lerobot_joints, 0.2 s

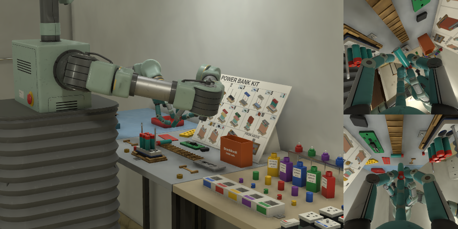R joints 74 37 -75 99 -93 69 63, 504 -21 149, -3 72 -69, -87 32 38, 14, tips 0 -15 146, 14 8 146, -13 7 146. L joints 69 37 -70 102 -102 71 38, 496 18 133, 0 -71 -71, 100 1 0, 33, tips 0 25 147, 20 -13 146, -21 -12 146. Torso joints 338. Base. Camera -588 -1786 577, 50 84 -20, 86 -51 -1
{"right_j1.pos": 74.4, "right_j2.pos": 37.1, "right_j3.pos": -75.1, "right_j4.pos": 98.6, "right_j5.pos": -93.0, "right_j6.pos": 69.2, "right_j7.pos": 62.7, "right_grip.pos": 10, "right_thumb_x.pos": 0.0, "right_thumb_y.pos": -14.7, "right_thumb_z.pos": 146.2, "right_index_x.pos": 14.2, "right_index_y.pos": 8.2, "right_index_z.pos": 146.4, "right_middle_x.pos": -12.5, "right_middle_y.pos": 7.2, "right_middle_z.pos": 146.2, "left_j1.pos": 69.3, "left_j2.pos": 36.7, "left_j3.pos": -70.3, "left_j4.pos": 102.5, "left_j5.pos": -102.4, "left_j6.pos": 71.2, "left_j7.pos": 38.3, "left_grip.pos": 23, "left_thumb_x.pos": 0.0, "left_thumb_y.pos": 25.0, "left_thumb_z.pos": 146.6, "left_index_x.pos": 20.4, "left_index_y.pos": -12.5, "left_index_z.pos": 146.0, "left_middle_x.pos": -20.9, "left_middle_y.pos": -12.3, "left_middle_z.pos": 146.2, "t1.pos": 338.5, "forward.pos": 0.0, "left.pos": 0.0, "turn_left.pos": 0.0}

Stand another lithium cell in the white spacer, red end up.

{"right_j1.pos": 78.7, "right_j2.pos": 37.8, "right_j3.pos": -76.4, "right_j4.pos": 101.7, "right_j5.pos": -95.2, "right_j6.pos": 72.3, "right_j7.pos": 63.3, "right_grip.pos": 0, "right_thumb_x.pos": 0.0, "right_thumb_y.pos": -11.7, "right_thumb_z.pos": 145.1, "right_index_x.pos": 9.2, "right_index_y.pos": 4.3, "right_index_z.pos": 144.3, "right_middle_x.pos": -8.7, "right_middle_y.pos": 5.2, "right_middle_z.pos": 144.1, "left_j1.pos": 71.5, "left_j2.pos": 39.7, "left_j3.pos": -69.4, "left_j4.pos": 103.2, "left_j5.pos": -99.9, "left_j6.pos": 74.1, "left_j7.pos": 34.8, "left_grip.pos": 22, "left_thumb_x.pos": 0.0, "left_thumb_y.pos": 23.9, "left_thumb_z.pos": 146.1, "left_index_x.pos": 19.8, "left_index_y.pos": -12.0, "left_index_z.pos": 146.0, "left_middle_x.pos": -19.6, "left_middle_y.pos": -11.1, "left_middle_z.pos": 145.7, "t1.pos": 338.5, "forward.pos": 0.1, "left.pos": 0.1, "turn_left.pos": 0.0}
